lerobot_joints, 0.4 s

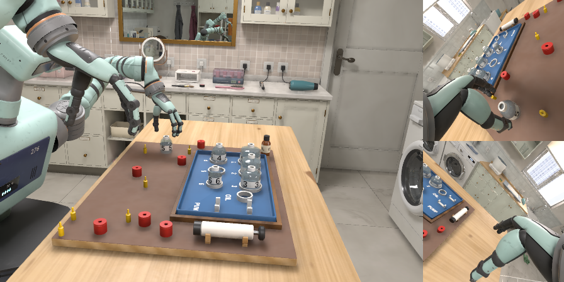R joints 157 86 -89 98 -116 115 -173, 513 -256 276, 0 0 -100, 100 0 0, 81, tips 13 -10 103, 18 89 104, 3 90 105. L joints 93 121 -48 134 129 -71 44, 438 288 90, 0 0 -100, -92 38 0, 60, tips 13 -3 105, 18 -75 105, 3 -76 106. Torso joints 92. Base. Camera 750 -708 425, -16 93 -33, 98 18 4
{"right_j1.pos": 156.9, "right_j2.pos": 86.1, "right_j3.pos": -88.9, "right_j4.pos": 98.3, "right_j5.pos": -115.8, "right_j6.pos": 114.9, "right_j7.pos": -173.0, "right_grip.pos": 100, "right_thumb_x.pos": 12.6, "right_thumb_y.pos": -10.3, "right_thumb_z.pos": 103.3, "right_index_x.pos": 17.8, "right_index_y.pos": 89.0, "right_index_z.pos": 104.3, "right_middle_x.pos": 3.4, "right_middle_y.pos": 89.6, "right_middle_z.pos": 105.3, "left_j1.pos": 93.4, "left_j2.pos": 120.7, "left_j3.pos": -48.1, "left_j4.pos": 134.3, "left_j5.pos": 129.1, "left_j6.pos": -70.9, "left_j7.pos": 43.6, "left_grip.pos": 75, "left_thumb_x.pos": 12.8, "left_thumb_y.pos": -2.9, "left_thumb_z.pos": 104.5, "left_index_x.pos": 17.8, "left_index_y.pos": -75.3, "left_index_z.pos": 105.5, "left_middle_x.pos": 3.3, "left_middle_y.pos": -76.2, "left_middle_z.pos": 105.7, "t1.pos": 92.4, "forward.pos": 0.0, "left.pos": 0.0, "turn_left.pos": 0.0}

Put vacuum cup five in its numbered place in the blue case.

{"right_j1.pos": 156.9, "right_j2.pos": 86.2, "right_j3.pos": -88.9, "right_j4.pos": 98.3, "right_j5.pos": -115.8, "right_j6.pos": 114.9, "right_j7.pos": -173.0, "right_grip.pos": 100, "right_thumb_x.pos": 12.6, "right_thumb_y.pos": -10.3, "right_thumb_z.pos": 103.3, "right_index_x.pos": 17.8, "right_index_y.pos": 89.0, "right_index_z.pos": 104.3, "right_middle_x.pos": 3.4, "right_middle_y.pos": 89.6, "right_middle_z.pos": 105.3, "left_j1.pos": 90.3, "left_j2.pos": 121.9, "left_j3.pos": -52.0, "left_j4.pos": 138.0, "left_j5.pos": 121.6, "left_j6.pos": -63.1, "left_j7.pos": 42.9, "left_grip.pos": 60, "left_thumb_x.pos": 12.8, "left_thumb_y.pos": -9.3, "left_thumb_z.pos": 104.5, "left_index_x.pos": 17.8, "left_index_y.pos": -69.1, "left_index_z.pos": 105.5, "left_middle_x.pos": 3.3, "left_middle_y.pos": -69.0, "left_middle_z.pos": 105.8, "t1.pos": 92.4, "forward.pos": 0.2, "left.pos": 0.0, "turn_left.pos": 0.0}
